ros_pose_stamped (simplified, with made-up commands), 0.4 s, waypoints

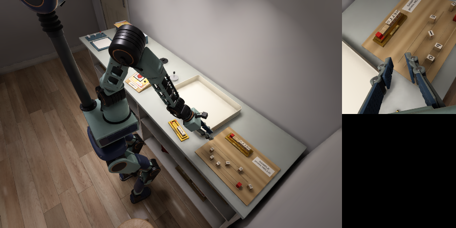R 397 -339 925, 55 -41 -73, -61 -80 -1, 30. Base. Camera -96 -673 1714, 38 54 -75, 83 -55 3
pose: {position: {x: 0.3970, y: -0.3389, z: 0.9247}, orientation: {x: 0.882, y: -0.299, z: 0.347, w: 0.112}}
gripper: {position: 0.0302}
base: {forward: 0.0000, left: 0.0000, turn_left: 0.000}

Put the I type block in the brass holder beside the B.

pose: {position: {x: 0.4108, y: -0.3774, z: 0.9245}, orientation: {x: 0.774, y: -0.515, z: 0.306, w: 0.206}}
base: {forward: 0.0000, left: 0.0001, turn_left: 0.000}
